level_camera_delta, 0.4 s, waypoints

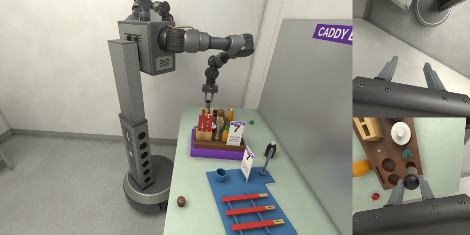R 245 544 1162, -1 100 -1, -100 -1 9, 33. L -69 222 1543, 0 100 0, -98 0 -19, 60. Base. Camera 1507, 0 51 86, 100 0 0

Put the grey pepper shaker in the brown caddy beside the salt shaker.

R502536496500500500496 L499500501 B500500500
